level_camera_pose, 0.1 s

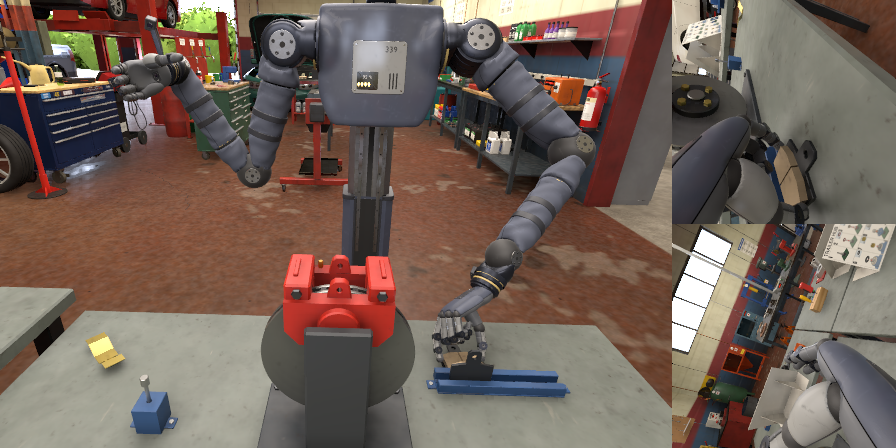R -356 30 805, 60 -13 -79, -75 24 -61, 96, tips 15 -12 123, 21 106 124, 4 106 125, -13 107 122, -28 104 102. L 262 551 619, 4 81 -59, 100 0 7, 45, tips 15 -7 124, 15 -90 125, 6 -44 74, -10 -40 66, -21 -39 59. Base. Camera 568, 1 40 92, 100 -2 0
R411508451560487421425524439096t500500500i500500500m500500500r500500500l500500500 L565638405504581441600500507045t500500500i500500500m500500500r500500500l500500500 B500500500

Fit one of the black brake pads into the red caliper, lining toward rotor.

L566638409503581441600500505029t501491500i501513500m500500497r500500497l501500497
